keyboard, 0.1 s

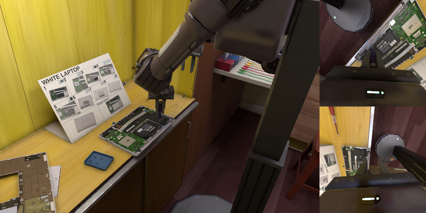R 149 454 1049, 0 100 1, 92 0 -38, 32. L 32 624 946, 0 100 0, -100 0 -7, 15. Base. Camera 1501, 3 54 84, 100 -5 0

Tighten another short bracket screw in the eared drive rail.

L> f2 q1 x15
